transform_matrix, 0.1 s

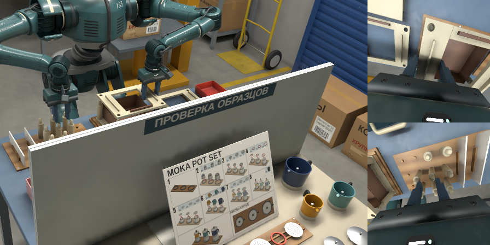R 348 -283 114, 0 1 -100, 0 -100 -1, 34. L 360 89 122, 0 0 -100, 1 -100 0, 49. Base. Camera 1571 -776 1067, -61 54 -58, 58 80 14
right matrix: 1.000 0.003 -0.004 0.348 0.003 -1.000 0.006 -0.283 -0.004 -0.006 -1.000 0.114; gripper: 0.034
left matrix: 1.000 0.005 -0.001 0.360 0.005 -1.000 0.001 0.089 -0.001 -0.001 -1.000 0.122; gripper: 0.049
base: 0.000 0.000 0.000

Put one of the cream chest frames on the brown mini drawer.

right matrix: 1.000 0.004 -0.004 0.348 0.004 -1.000 0.006 -0.282 -0.004 -0.006 -1.000 0.114
left matrix: 1.000 0.013 -0.002 0.360 0.013 -1.000 -0.009 0.087 -0.002 0.009 -1.000 0.113; gripper: 0.041
